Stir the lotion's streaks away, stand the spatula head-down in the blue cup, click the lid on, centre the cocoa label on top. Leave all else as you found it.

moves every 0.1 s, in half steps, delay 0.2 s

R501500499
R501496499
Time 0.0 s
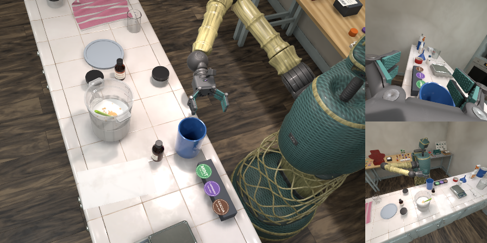C556 R559780452520507402402499480112e589774620

R500490500e500490500
R500480500e500480500
R501472499e500472500
R501466499e500466500
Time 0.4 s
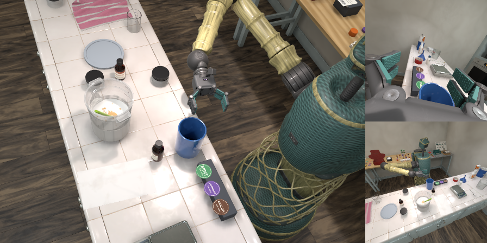C556 R559778452520506402402499480112e589771620

R501456499e500458500
R501448499e501452499
R501448499e501452499
R501452499e500456500
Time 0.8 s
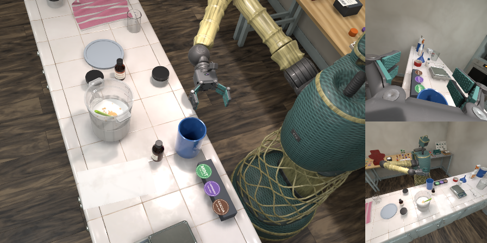C556 R559768452520506402402499480112e590762620

R500456497e499456499
R500460497e500458500
R501462499e500462500
R501460499e500462500
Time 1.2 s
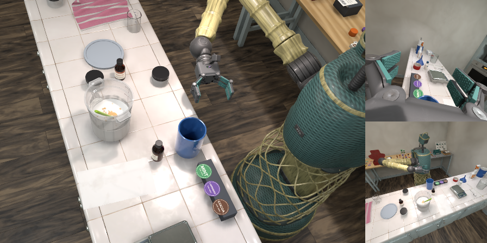C556 R559759451520507402402499480112e590753620

R500460500e500462500
R500462500e500462500
R501462499e500462500
R501462499e500462500
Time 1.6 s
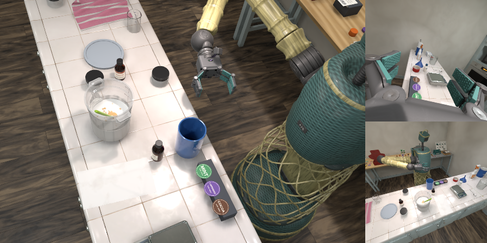C556 R559750452520507402402499480112e590744620

R501462499e500462500
R501460499e500460500
R501462499e500460500
R501460499e500460500
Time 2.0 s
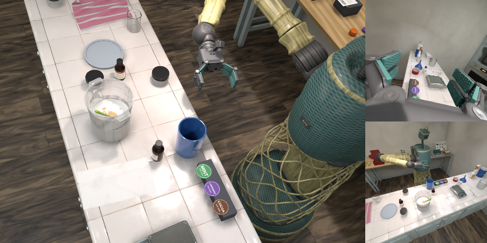C556 R559740452520506402402499480112e590736620

R501462499e500462500
R501462499e500462500
R501460499e500462500
R500460497e500462500
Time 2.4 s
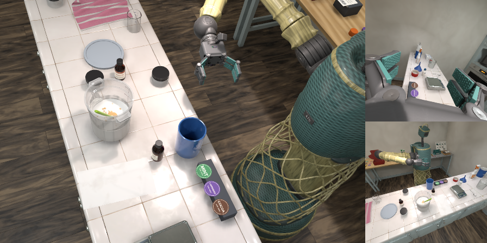C556 R560732452520506402402499480112e590727620

R499466499e500466500
R500468500e500468500
R501466499e499466501
R501460499e500460500
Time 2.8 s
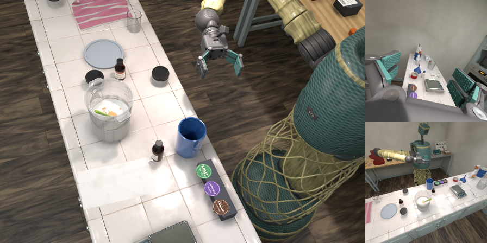C556 R559725452520507402402499480112e590719620

R501460499e500460500
R501466499e499464501
R501474499e497468500
R501484499e499480501
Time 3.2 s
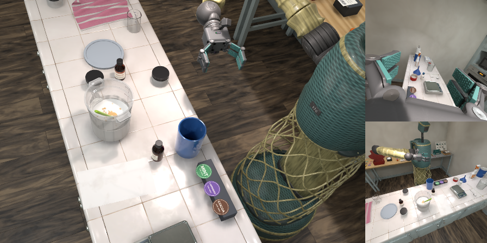C556 R559716452520507402402499480112e590711620

hold
hold
hold
hold
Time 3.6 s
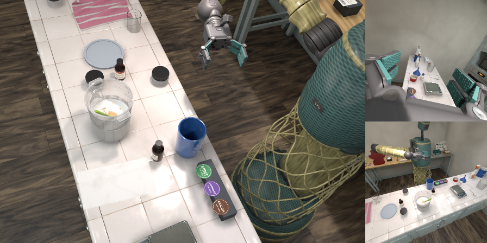C556 R560715452520507402402499480112e589709620

E498501
E481511
E452529
E420547
E401559
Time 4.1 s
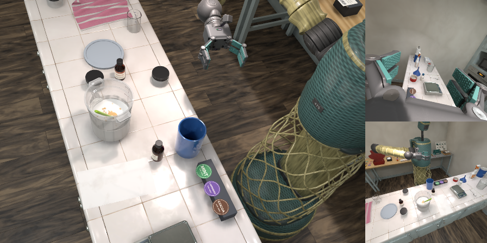C556 R560715452520506402402499480112e589709620

E402558
E424545
hold
hold
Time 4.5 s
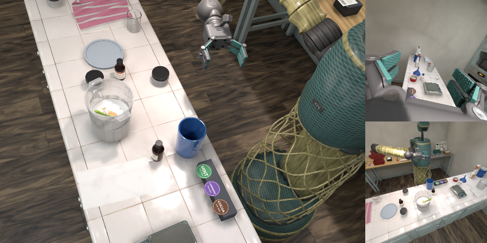C556 R559715452520506402402499480112e589709620

hold
hold
hold
hold
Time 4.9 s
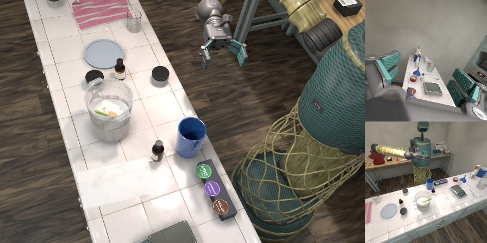C556 R559715452520506402402499480112e589709620

hold
R499498498
R493496496500502500500
R481494492499506502500
R468488488497510503500
R452484485495516503500
R437480481494520505500
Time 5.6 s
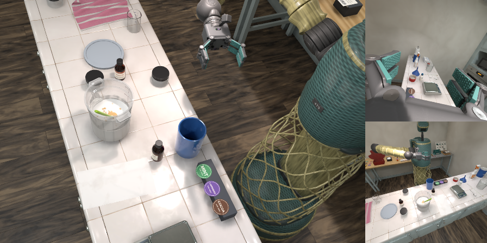C556 R556714451517506402402498483112e588708619

R421474478496524507500
R408474478496528507500e483482474
R398472477496534507500e480484471
R386474478498538508500e475486467
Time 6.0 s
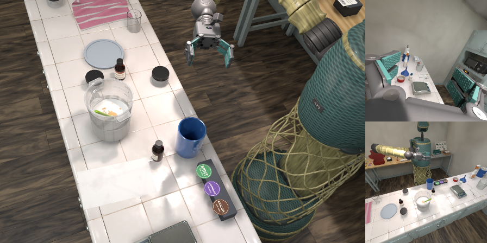C556 R538709446499502400400493501112e585705615

R376476481500540506500
R369478485502542507500
R367482491505544506500
R366490494510548503500e467494452
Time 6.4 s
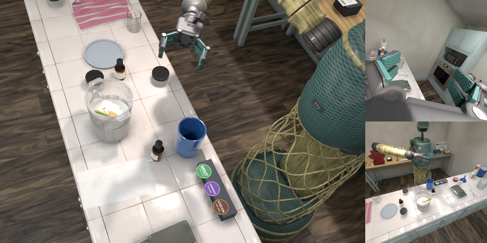C556 R515704442475502403404489525112e579702606

R369498498515548500500e463498449
R372508501517546499500e460504446
R377518506520546496500e459508443
R386532511524544491500e458512439
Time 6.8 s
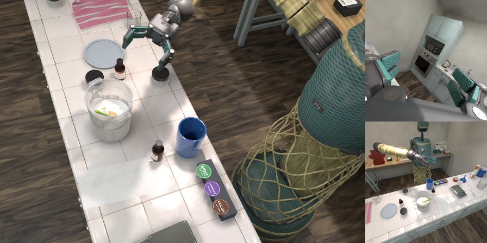C556 R486703441445509417417484554112e571700595

R402542512527540485500e459512437
R417552510531536480500e459514435
R432562511534530477500e462516434
R446574511535526473500e464520434
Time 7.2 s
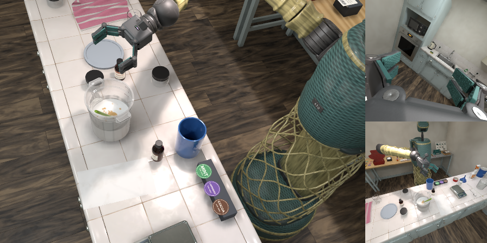C556 R463710444425528440435478572112e562703581

R463580512535520469500e467522438
R478584512534514464500e469522438
R490586512533510460500e471524439
R503588509532504457500e473528444
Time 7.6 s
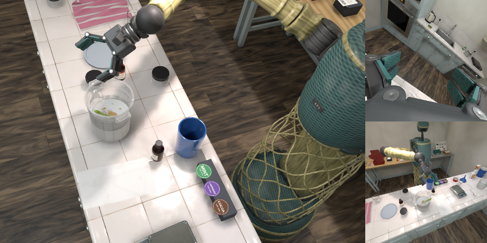C556 R452727446426556464441472576112e555708568

R517584507528498456500e476528449
R525578506524494457500e481526454
R530568505519492458500e482528457
R533560502516490461500e483528459
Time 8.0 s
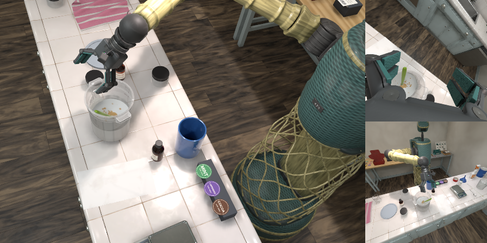C556 R453745448448583480433476570112e550714558

R533550502513488464500e487522467
R532542499510488467500e488522469
R529530501506490473500e491518476
R525524499505490476500e492518479
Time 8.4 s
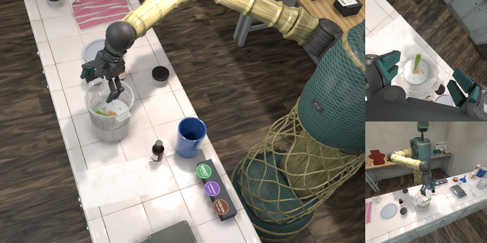C556 R461759449478597487422491561112e547719551

R517516499503492482500
R511510497503496490500
R506504500501498496500
R504500499
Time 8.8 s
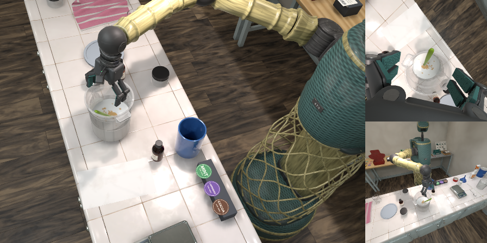C556 R464763449491599488418499557112e546722547

hold
hold
hold
hold
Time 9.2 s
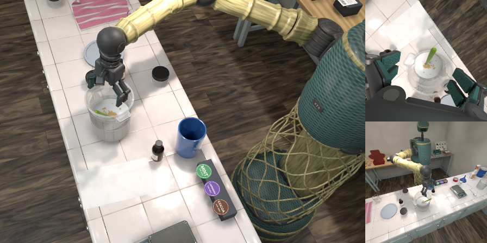C556 R465763449492599488417500556112e546722547

hold
R502498499
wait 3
R500504500500500500460
R497514503500498500460
R494526505500496500460
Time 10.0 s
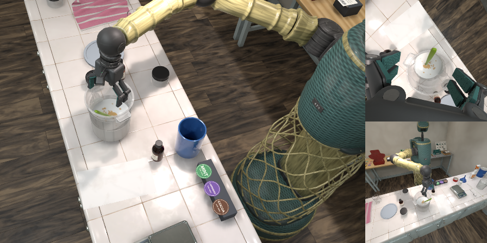C556 R465763449492599488417500556111e546722547

R492532506500494500460
R492534506500494500467
R492536506500496500500
R494538505502496501500
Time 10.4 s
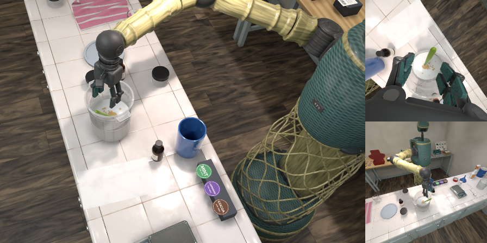C556 R463769450493599488415500553044e545725548

R495540503
R498546501500498500500
R499550502
R500552500
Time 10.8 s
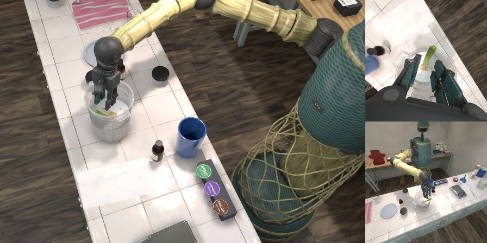C556 R462778451493599489414500551034e545729549

R500550500
R502546499
R502540499
R501526498
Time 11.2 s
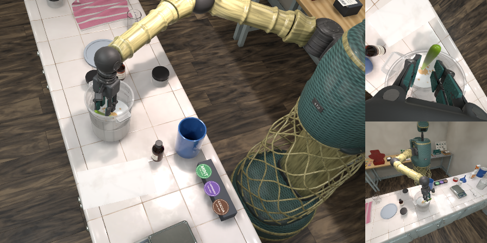C556 R462790452493599488414500551034e544734549

R501516498
R501508498
hold
R501500498500500500466
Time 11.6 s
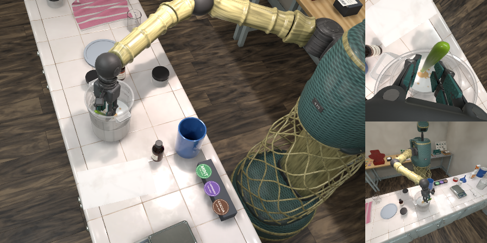C556 R462795452493599488414500551034e544736550

hold
hold
hold
hold
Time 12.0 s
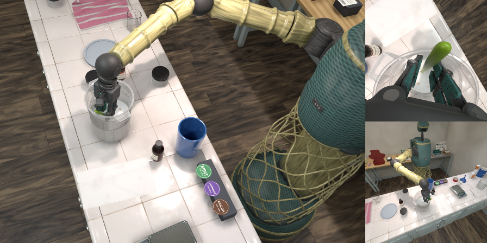C556 R462795452493599488414500551017e544736550

hold
R500490513493500504500
R499482529484500510500
R492474546479500514500e517514582
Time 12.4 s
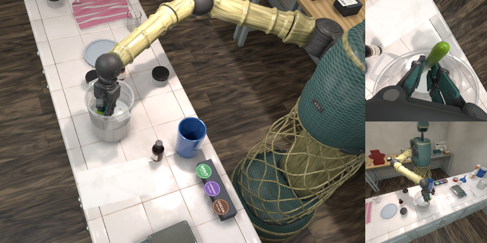C556 R462794452492599486414500551015e545736552

R487472550478498516500
R480478538477498520500
R478482518474498523500
R484488491472498523500
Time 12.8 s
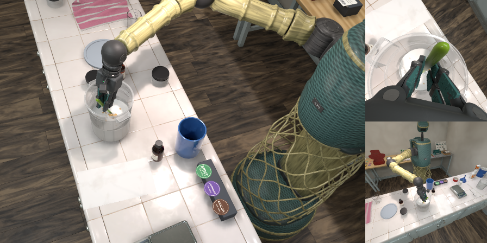C556 R459790461482594472414498550016e549739570

R494492471471498518500
R512496460475500507500
R529496459480500498500
R546498472488500492500
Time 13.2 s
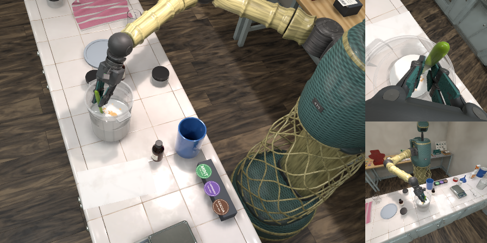C556 R457788459469583454414496550016e552743577

R552500493497500489500
R551498518505500485500
R541500536510500486500
R520500550515498492500
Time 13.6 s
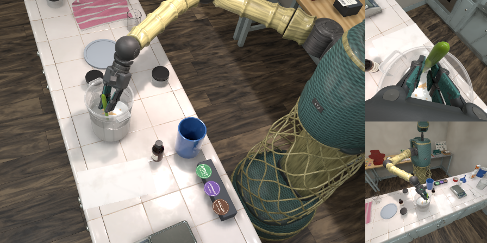C556 R466788455474582449414504551016e553743582

R498500554517498499500
R474498544515500507500e503496505
R458498527509500511500
R451500502502498513500
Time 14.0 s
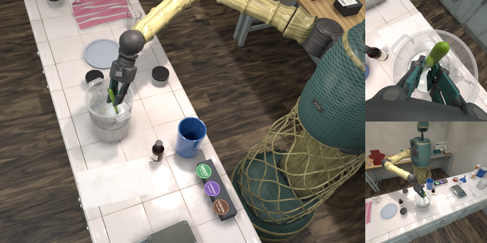C556 R467788466476587458414501551016e555741585

R452498479495498515500
R467498457488500511500
R484496443486500506500
R509496444485500500500
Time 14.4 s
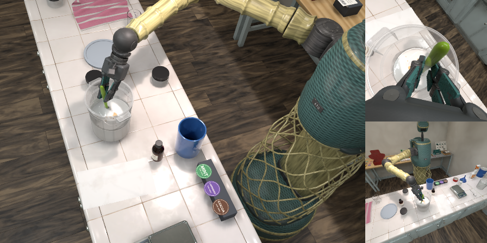C556 R458788465470585457414495550016e553742581

R529498454487502494500
R545498476490502491500
R554498500498500487500
R549500525504498487500
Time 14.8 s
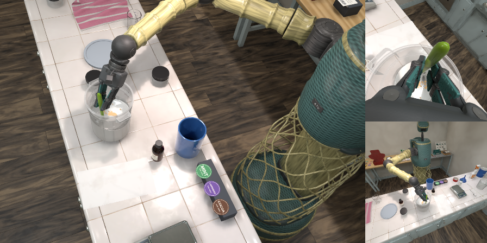C556 R461788454471581449414501551016e552743579

R537500543512498489500e513496527
R513500552516500495500e507494517
R492498552516500501500
R469498539513498506500
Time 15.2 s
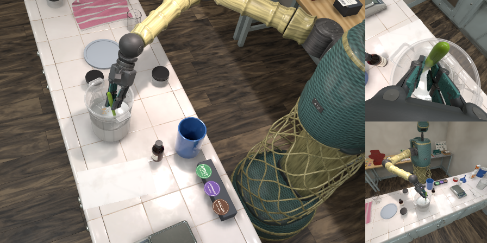C556 R470788462477586454414504551016e555742585

R456500520509498511500
R450498493502500515500
R454496471493500515500
R470496453486500510500
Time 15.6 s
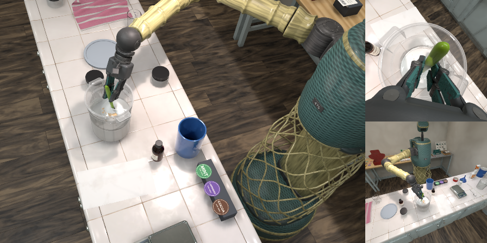C556 R463788467473587459414497550016e554741583

R490498445484500505500
R514498448486500498500
R536498459488500492500
R550498482493500488500
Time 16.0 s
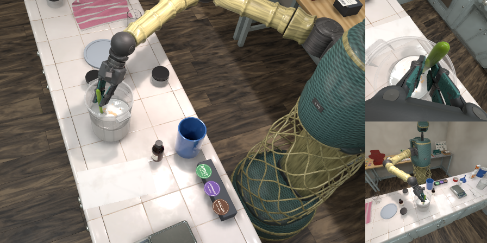C556 R457788458469582452414497550016e552743578

R555498506500500485500e510502522
R545498530508500488500e513500527
R530500547513500491500
R507500552516498496500
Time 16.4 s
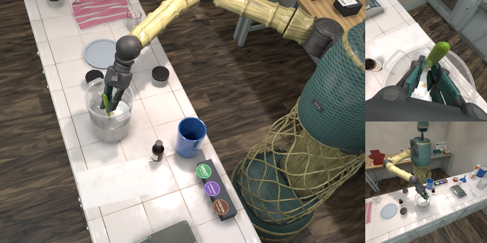C556 R468788456475583449414505551016e554743582

R487500548516498503500
R467498534512500508500
R452498513507500512500
R450498487498500514500
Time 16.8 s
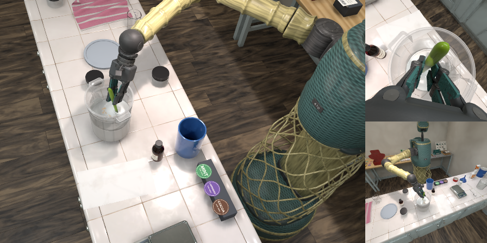C556 R467788466476587458414501550016e555741585

R458498466491498514500
R477498451487500509500
R497498443484500504500
R522496450484500497500
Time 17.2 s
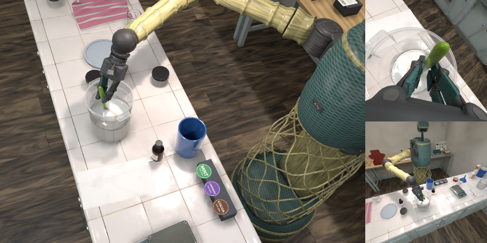C556 R457788461469583455414495550016e553742580

R540498464488500490500
R551498490496500486500
R553498512502500486500e511502524
R541500536510500488500e513496527
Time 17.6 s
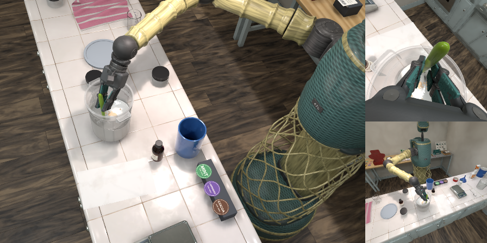C556 R463788454472581448414502551016e552743580

R524500551515500492500e511494524
R501498552515498498500e506488514
R480500546515498505500e504490507
R462500528510500509500
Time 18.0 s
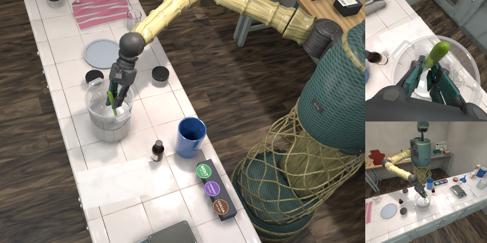C556 R470788462477586454414504551016e555742585

R455498511507500512500
R468496501
R490498497501500504500
R501498498
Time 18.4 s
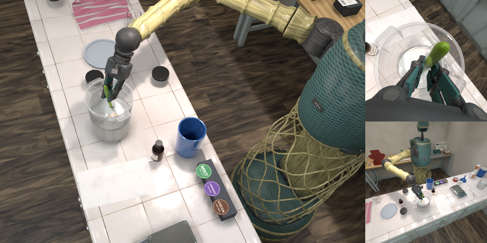C556 R462788468472587460414496550016e554741583

hold
hold
R484498478494498506500
R471496458489498509500
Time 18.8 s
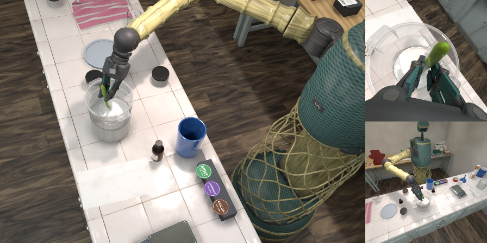C556 R461788468471587459414495550016e554742583

R483498445486500506500
R502500444483502501500
R526500456485500493500
R544496474491500489500
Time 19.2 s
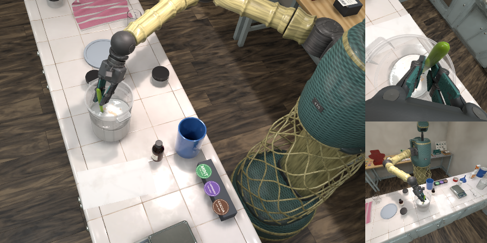C556 R458788457468581451414497551016e552743579

R553496497498500487500
R552498520504500487500
R538500541512500489500
R519500554517498493500
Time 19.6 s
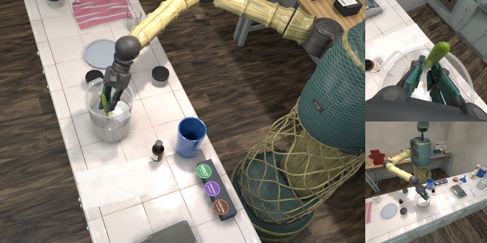C556 R466788455474582449414505551016e553743582

R495500551517498499500e507496512
R473498542513500506500
R458498523507500512500
R450498499502498515500
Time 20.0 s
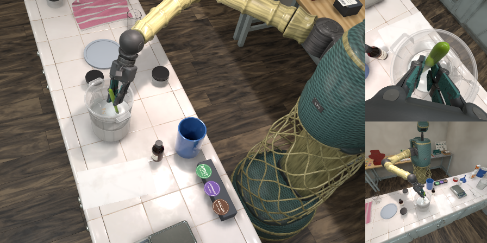C556 R468788465477587457414502551016e555742585

R454498473496498513500
R466498454488500511500
R490498445486500506500
R512498447484500499500
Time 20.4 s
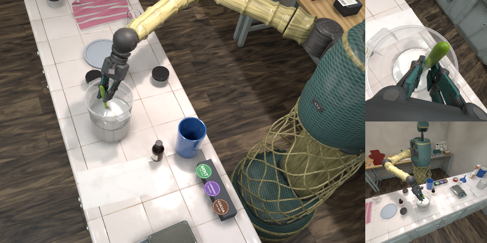C556 R458788464470585456413495550016e553743580

R533498460487502494500
R547498477493502489500
R551498503500500485500
R548498527507498485500
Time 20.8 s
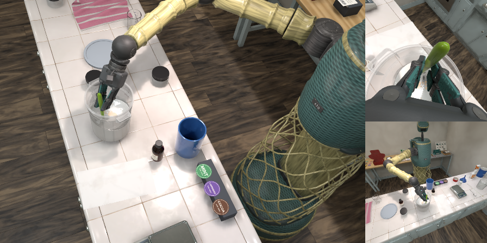C556 R461788454470581449414501551016e552744579

R534500546512498489500e513496527
R515500555516500495500e509494519
R487500548516500503500
R467498538512498508500
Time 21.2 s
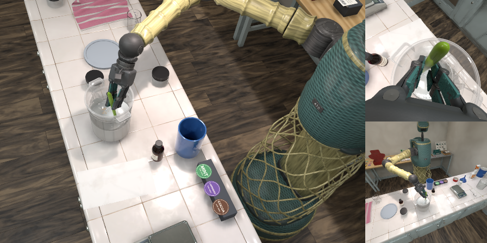C556 R470788461477585453414505551016e555743585

R455500516507498511500
R450498493502500515500
R456498468493500515500
R472496449486500510500
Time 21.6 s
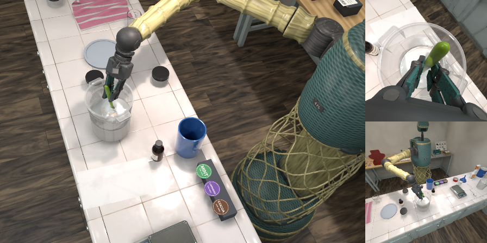C556 R461788467472587459414495550016e554742583

R496496444484500504500
R518498449484500497500
R536498463488500492500
R549498484493500488500
